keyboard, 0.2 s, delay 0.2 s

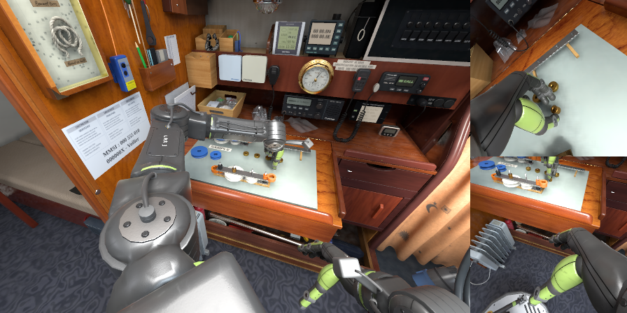R 155 467 165, -51 86 5, 29 12 95, 96, tips 15 -12 123, 21 106 124, 4 106 125, -13 107 122, -28 104 102. L 163 492 573, 0 100 0, -30 0 -95, 24, tips 15 -28 124, 24 -67 126, 7 -66 125, -10 -40 66, -21 -39 59. Base. Head 59 38. Camera 530, 0 62 78, 100 0 0

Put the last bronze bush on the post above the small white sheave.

L> d1 f2
